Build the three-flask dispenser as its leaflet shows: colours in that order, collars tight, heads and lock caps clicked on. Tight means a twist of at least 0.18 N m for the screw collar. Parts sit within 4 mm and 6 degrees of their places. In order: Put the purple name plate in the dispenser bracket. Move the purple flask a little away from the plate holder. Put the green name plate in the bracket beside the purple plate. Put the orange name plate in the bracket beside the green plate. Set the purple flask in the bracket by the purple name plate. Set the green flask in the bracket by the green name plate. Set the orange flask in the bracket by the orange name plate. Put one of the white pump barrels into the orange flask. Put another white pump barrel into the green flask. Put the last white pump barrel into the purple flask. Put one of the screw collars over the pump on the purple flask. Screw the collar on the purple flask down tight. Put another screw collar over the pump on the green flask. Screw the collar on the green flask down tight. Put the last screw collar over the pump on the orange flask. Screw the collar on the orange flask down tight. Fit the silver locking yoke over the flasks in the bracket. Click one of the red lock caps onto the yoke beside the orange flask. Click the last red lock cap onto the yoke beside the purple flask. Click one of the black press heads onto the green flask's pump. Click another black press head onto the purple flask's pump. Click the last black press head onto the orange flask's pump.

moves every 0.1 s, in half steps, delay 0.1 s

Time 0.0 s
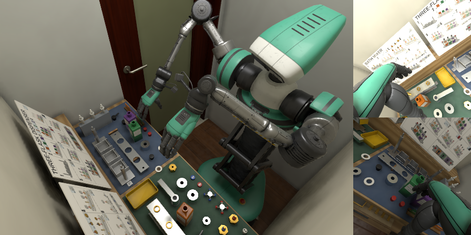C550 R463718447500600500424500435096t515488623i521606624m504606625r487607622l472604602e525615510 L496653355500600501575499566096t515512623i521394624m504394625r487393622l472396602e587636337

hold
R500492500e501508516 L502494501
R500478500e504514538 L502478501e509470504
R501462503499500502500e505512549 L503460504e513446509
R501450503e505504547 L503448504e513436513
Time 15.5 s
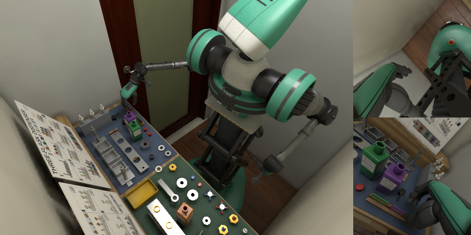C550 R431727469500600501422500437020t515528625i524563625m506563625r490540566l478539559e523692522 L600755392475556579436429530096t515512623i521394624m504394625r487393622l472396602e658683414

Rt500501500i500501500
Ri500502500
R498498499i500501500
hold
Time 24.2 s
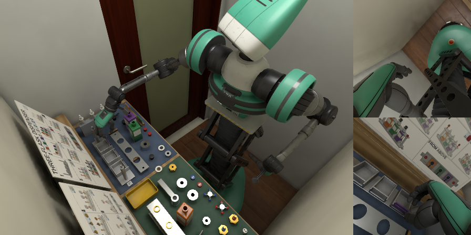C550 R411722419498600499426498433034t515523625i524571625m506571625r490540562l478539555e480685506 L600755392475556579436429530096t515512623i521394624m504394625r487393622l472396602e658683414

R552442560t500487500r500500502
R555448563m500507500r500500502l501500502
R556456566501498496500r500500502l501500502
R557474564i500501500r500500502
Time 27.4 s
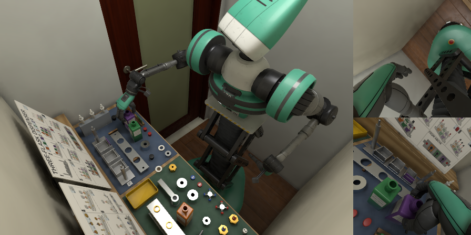C550 R429722441500600501426501433045t515515624i523575625m506575625r490540561l479540555e500687521 L601755392475556579436429530096t515512623i521394624m504394625r487393622l472396602e658683414

R485518488
R496520494m500489497r500501497l500501498
R499514497
R500508500
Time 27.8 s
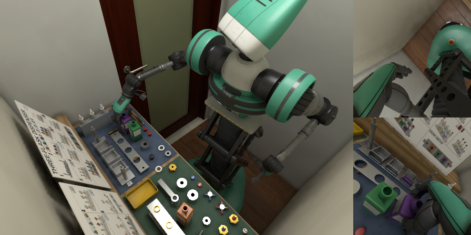C550 R427725440500600501426501433045t515515624i523575625m506575625r490541558l479541553e499688520 L600755392475556579436429530096t515512623i521394624m504394625r487393622l472396602e658683414

Rr500501499l500501498
R500500500
hold
Rt501517498i500492499m500491498
Rt500506500i500497500m500497500
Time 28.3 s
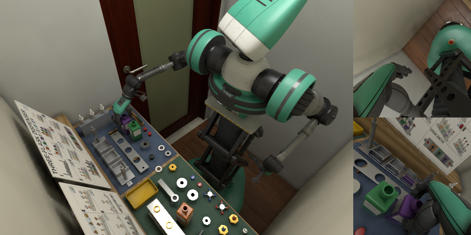C550 R427726440500600501426501433045t515515624i523575625m506575625r490542557l478542551e499688520 L600755392475556579436429530096t515512623i521394624m504394625r487393622l472396602e658683414

R500500500500498500500t500499500i500501500m500501500l500500501
Rt500499500m500501500
R500498500500500500500t500499500i500502500m500502500
R500498500500502500500t500498500i500503500m500502500
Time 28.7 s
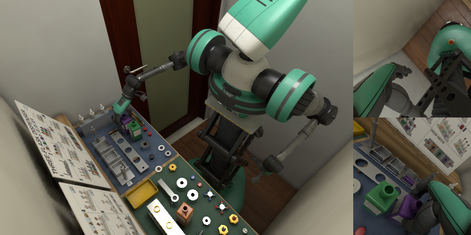C550 R427726440500600501427501432049t515513624i524576625m506576625r490542557l478542552e499688520 L600755392475556579436429530096t515512623i521394624m504394625r487393622l472396602e658683414

R500494500t500495500i500506500m500507500r500499502l500499501
R500478500t500494500i500508500m500509500r500499504l500500503
R500462500t500497500l501498504
R500452500i500504500r499501505l500500503
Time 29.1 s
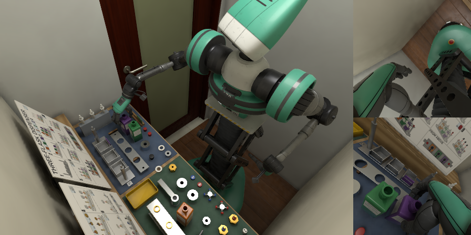C550 R427723440500600501426500433061t515508624i524583625m506584626r490541559l478541553e498687520 L600755392475556579436429530096t515512623i521394624m504394625r487393622l472396602e658683414

R500448500t500504500i500497500m500496500r500499506l501498505
R504446501t500509500i500490500m500490500r500499505
R510448508t500512500i500488500m500488500
R529464530500502500500t500511500i500488500m500488500
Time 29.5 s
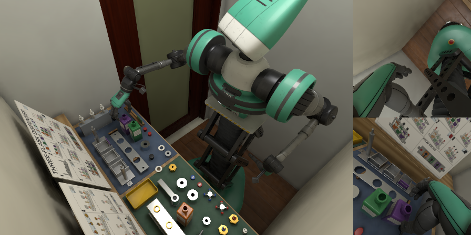C550 R427712440500600500426500433051t515513625i524579625m506579626r490540566l479539559e496685520 L600755392475556579436429530096t515512623i521394624m504394625r487393622l472396602e658683414

R547488550500504500500t500510500i500488500m500487500
R554520556500504500500t500510500i500490500m500489500
R551548553500504500500t500510500i500494500m500494500
R540566541501504498500t500502499m500498499
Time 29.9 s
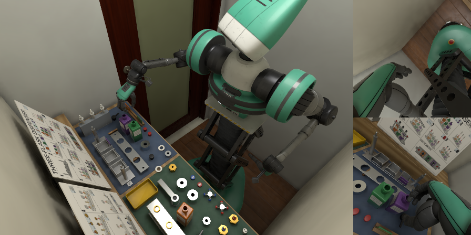C550 R437712450500600500424500435024t515526625i524565626m506564626r490540566l479539559e513688525 L601755392475556579436429530096t515512623i521394624m504394625r487393622l472396602e658683414

R528572528501504498500t501508498i499494499m500495498r500501498l500500499
R515562516t500501500i500499500m500499500r500501500l500500501
R507546509500502500500t501508498i500496499m500496499r500500499l500500499
R503524503t500498501i501502500m500502501r500500501l500500501
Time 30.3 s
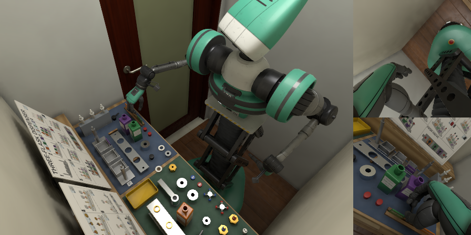C550 R442725455500600500423500436015t515532624i523561625m506561625r490541565l479539559e524690525 L600755392475556579436429530096t515512623i521394624m504394625r487393622l472396602e658683414

Rt500499500i500502500
hold
hold
R498514499t500500501
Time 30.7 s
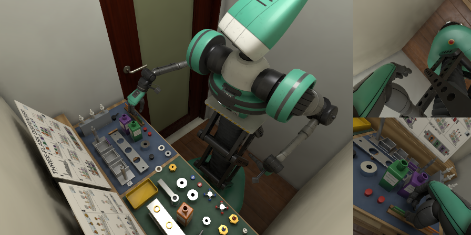C550 R443727455500600500423500437017t515531624i523563625m506563625r490541566l478539560e525690525 L600755392475556579436429530096t515512623i521394624m504394625r487393622l472396602e658683414

R498530499
R500538500
R500538500502498501500t500503500i500498500m500497500
R500536500t500506500i500496500m500495500
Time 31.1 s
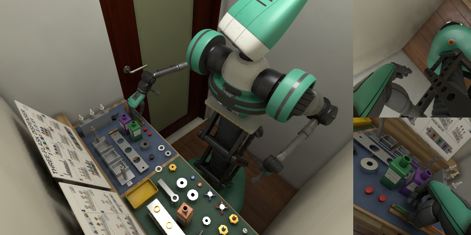C550 R442735456500600501423501436016t515532625i523563625m506562625r490541566l478539560e526691524 L600755392475556579436429530096t515512623i521394624m504394625r487393622l472396602e658683414

R500528500i500496500m500495500
R500516500t500505500i500496500m500495500
Rt500505500i500496500m500495500
Rt500505500i500496500m500495500
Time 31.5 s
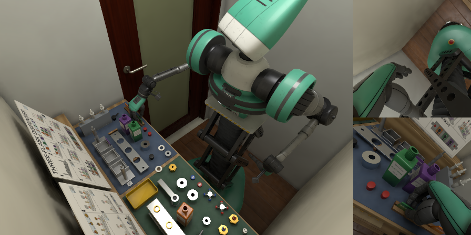C550 R442739455500600501423501436005t515537625i524558625m506556626r490541566l478539560e526691523 L600755392475556579436429530096t515512623i521394624m504394625r487393622l472396602e658683414

Rt500505500i500495500m500495500
Rt500500499i500495500m500500499
Rt500504499i500499500m500498499
Rt501512496i499497498m499494497r500500499l501500499
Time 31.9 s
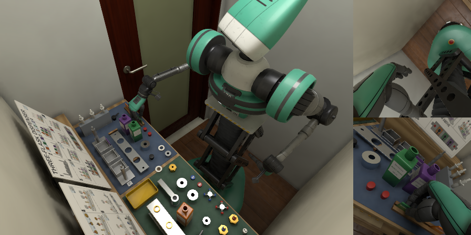C550 R442739455500600501423501436001t515538625i524554626m507555626r490541566l478539560e526691523 L600755392475556579436429530096t515512623i521394624m504394625r487393622l472396602e658683414

Rt502521493i498494497m499490496r500500497l501500497
R500496500t502524490i498490496m499488494
R500478500i498490496r500500497l501500497
R501456498r500500497l501500497
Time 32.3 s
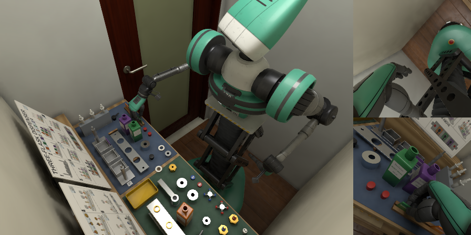C550 R442738456500600501423501436000t515541625i524554625m507554626r490540563l479539557e526691524 L600755392475556579436429530096t515512623i521394624m504394625r487393622l472396602e658683414

R500432496499500502500
R497414490498500506500r500500497l500500498
R493406478499502508500r500500497l500500498
R489406466499502508500e447494499
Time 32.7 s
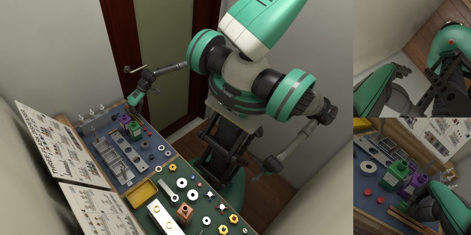C550 R442723454497600500423498436000t515541625i524554625m507554626r491540560l479539554e522690525 L600755392475556579436429530096t515512623i521394624m504394625r487393622l472396602e658683414

R484412451499500508500r499501497l500501498
R479422437499500508500
R474440422498502510500
R470458414498502512500
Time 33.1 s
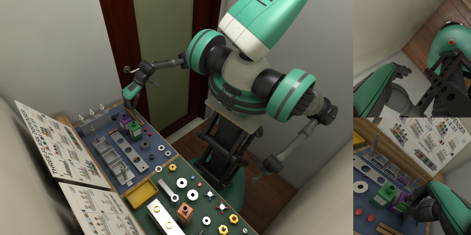C550 R437705442490600500423492437000t515541625i524554625m507554626r490541557l479540552e504688522 L600755392475556579436429530096t515512623i521394624m504394625r487393622l472396602e658683414

R469478407498500512500r500502499l500501499
R468496404498500512500
R468516403498502512500
R471532406496502511500e455518432
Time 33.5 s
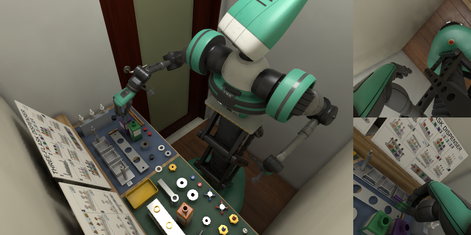C550 R430701423482598499423485438000t515541625i524554625m507554626r490543556l478541551e485685512 L600755392475556579436429530096t515512623i521394624m504394625r487393622l472396602e658683414

R473550413496500509500e479534430
R476564421496500509500
R482576435496500509500
R488584453497500507500
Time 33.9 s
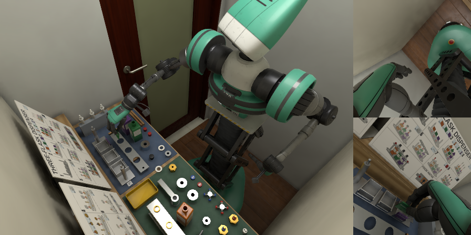C550 R423714403474597498424478439000t516541625i524554625m507554626r490543556l478541551e482692498 L600755392475556579436429530096t515512623i521394624m504394625r487393622l472396602e658683414

R493574472498500506500
R499556487
R501532496499498502500
R503512499
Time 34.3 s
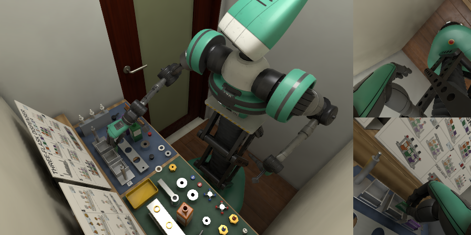C550 R422725400472596498424476439000t516541625i524554625m507554626r490543556l478541551e485696495 L600755392475556579436429530096t515512623i521394624m504394625r487393622l472396602e658683414

hold
hold
R500502500502498501500
R500506500505492498500
